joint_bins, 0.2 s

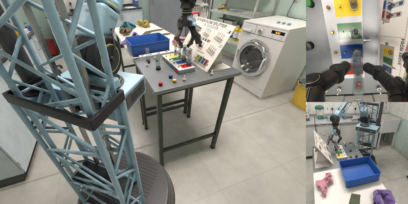R joints 2 33 -14 98 10 50 34, 728 -141 952, 0 0 -100, 59 -81 0, 24, tips 0 -25 175, 30 100 175, 0 22 177, -30 95 176. Torso joints 463. Base. Camera -334 -398 1290, 72 35 -60, 40 -91 -5

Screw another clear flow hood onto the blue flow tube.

115 131 111 128 140 130 191 16 128 128 128 128 128 128 128 128 128 128 128 128 128 128 128 128
